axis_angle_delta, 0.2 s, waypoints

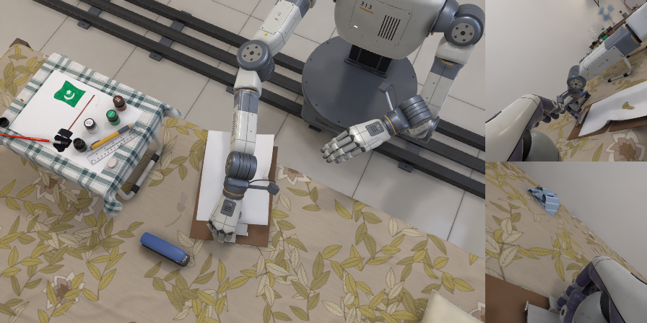R 853 -121 542, 27 4 -96, 95 12 27, 0, tips 21 44 80, 17 50 125, 6 44 75, -10 40 66, -22 39 60. L 522 58 664, 44 -37 -82, -63 52 -58, 96, tips 15 12 123, 21 -106 124, 4 -107 126, -13 -107 121, -27 -101 104. Camera 1127 91 1876, -34 -20 -92, -46 89 -2

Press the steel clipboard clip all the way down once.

right position: -0.1 -0.2 -1.9; rotation: -0.27 0.95 -0.13 1.0; thumb: 0.0 0.0 0.0; index: -0.1 0.1 0.0; middle: 0.0 0.0 0.0; ring: 0.0 0.0 0.0; little: 0.0 0.0 0.0
left position: 0.1 0.0 -0.1; rotation: 0.07 1.00 0.03 0.2; gripper: 9.6; thumb: 0.0 0.0 0.0; index: 0.0 0.1 0.0; middle: 0.0 0.0 0.0; ring: 0.0 0.1 0.0; little: -0.1 -0.3 -0.2
